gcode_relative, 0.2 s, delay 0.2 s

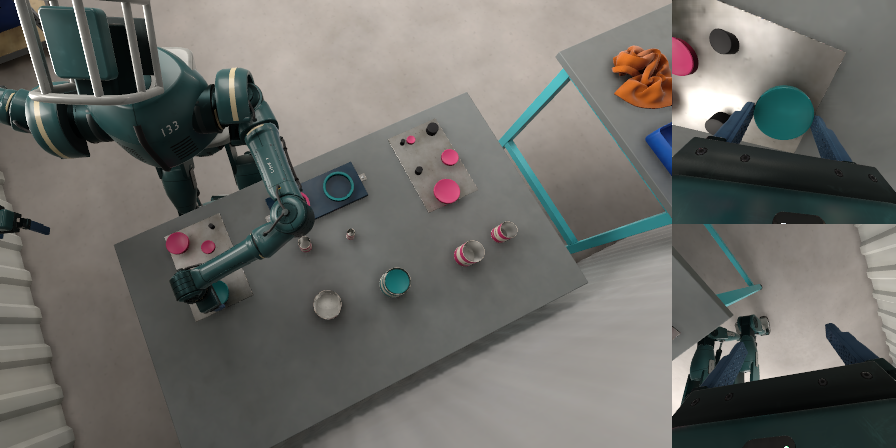R 281 -399 168, 0 0 -100, 0 -100 0, 110. L 472 61 36, 0 0 -100, 90 43 0, 79. Base. Camera 590 399 1146, -25 3 -97, 9 100 0

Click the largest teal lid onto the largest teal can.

T2 G91 G1 X-0.7 Y13.8 Z19.8 A0.0 B0.0 C0.0 S69.5
